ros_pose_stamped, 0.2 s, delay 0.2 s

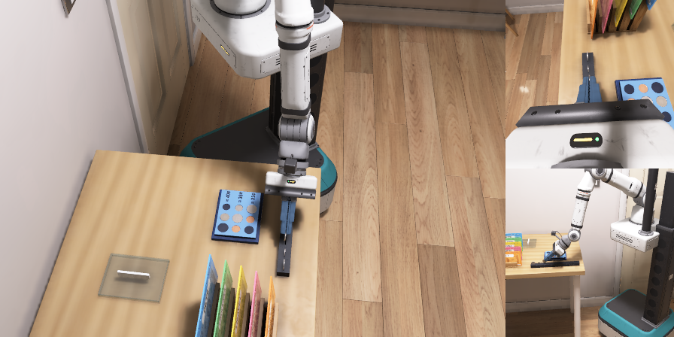R 286 600 49, 46 59 -67, 81 -59 4, 1. Base. Camera 699 1153 1123, -32 -54 -78, -86 51 0
pose: {position: {x: 0.2861, y: 0.6000, z: 0.0492}, orientation: {x: -0.810, y: -0.422, z: -0.370, w: 0.170}}
gripper: {position: 0.0008}
base: {forward: 0.0000, left: 0.0000, turn_left: 0.000}

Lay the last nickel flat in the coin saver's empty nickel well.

pose: {position: {x: 0.2965, y: 0.5871, z: 0.0596}, orientation: {x: -0.791, y: -0.497, z: -0.353, w: 0.054}}
gripper: {position: 0.0005}
